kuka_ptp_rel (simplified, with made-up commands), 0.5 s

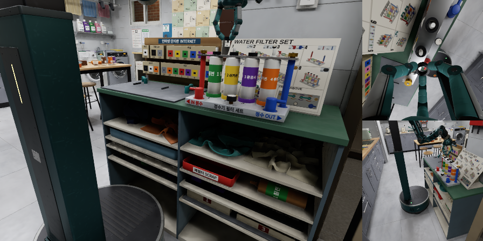R joints 55 23 96 29 -90 140, 385 -344 1024, 0 1 -100, -99 13 0, 26, tips 0 -21 152, 19 11 152, -18 11 152. Torso joints 824. Base. Camera -370 -635 983, 79 51 -35, 55 -83 2

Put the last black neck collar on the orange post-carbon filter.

PTP_REL {A1 3.36, A2 15.96, A3 -30.70, A4 -13.30, A5 22.05, A6 17.40}
GRIP(11.3)
